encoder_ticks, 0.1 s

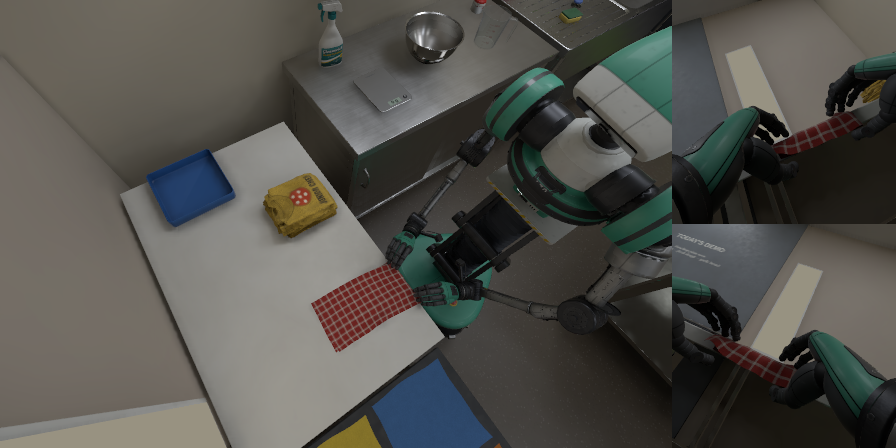R joints -12 10 -17 73 -5 49 15, 422 -88 808, 83 44 -36, 36 8 93, 47, tips 15 17 124, 21 74 125, 4 85 125, -13 76 122, -28 75 109. L joints 33 27 -104 71 -92 -78 151, 418 28 807, 84 -41 -36, -36 7 -93, 47, tips 15 -18 124, 21 -74 125, 4 -85 125, -12 -76 122, -28 -74 109. Torso joints 345. Base. Camera 853 76 1916, -27 -34 -90, -84 54 5
1915,2160,1854,2884,1991,2608,2220,47,15,17,124,21,74,125,4,85,125,-13,76,122,-28,75,109,2427,2355,864,2859,1001,1155,3765,47,15,-18,124,21,-74,125,4,-85,125,-12,-76,122,-28,-74,109,345,0,0,2048

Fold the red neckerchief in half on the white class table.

1915,2161,1854,2888,1989,2607,2217,42,15,21,124,21,70,125,4,85,125,-13,70,122,-28,70,109,2430,2359,866,2868,1003,1158,3761,42,15,-21,124,21,-69,125,4,-85,125,-12,-70,122,-28,-68,109,346,0,0,2048
